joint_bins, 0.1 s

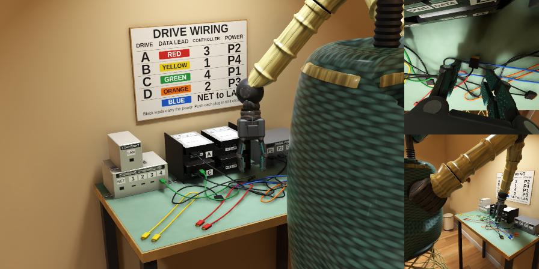R joints 133 22 21 112 -37 -43 63, 648 -168 63, -18 10 -98, -49 -87 0, 54. Torso joints 596. Base. Camera -493 692 619, 82 -49 -30, -52 -85 -3

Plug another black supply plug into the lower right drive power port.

127 129 130 127 126 123 120 123 128 128 128 128
